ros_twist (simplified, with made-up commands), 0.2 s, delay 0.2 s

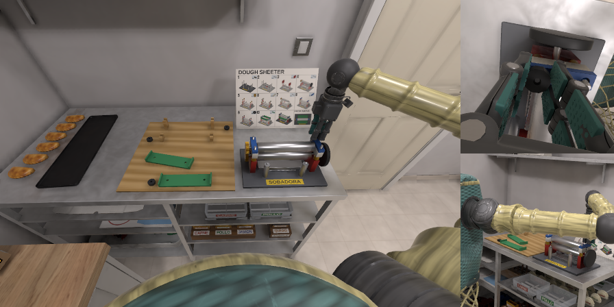R 555 -535 1029, 0 0 -100, -91 42 0, 25. Base. Head -19 45. Camera 127 -28 1492, 66 -23 -71, -32 -95 0

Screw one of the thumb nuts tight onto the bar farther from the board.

twist: {linear: {x: 0.000, y: 0.000, z: 0.000}, angular: {x: 0.01, y: 0.03, z: 1.63}}
gripper: {position: 0.038}
cmd_vel: {linear: {x: 0.000, y: 0.000}, angular: {z: 0.00}}
head: {pan: 0.00, tilt: 0.00}
